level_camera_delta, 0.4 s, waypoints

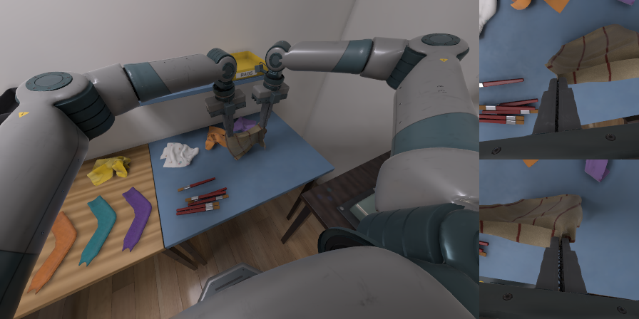R 102 427 571, -8 100 2, 90 6 43, 3. L -40 425 506, 5 100 8, 91 -7 41, 1. Base. Head -23 49. Camera 652, 0 76 65, 100 0 0

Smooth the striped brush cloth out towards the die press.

R521521450497500499497 L521521449498500499499 B500500500
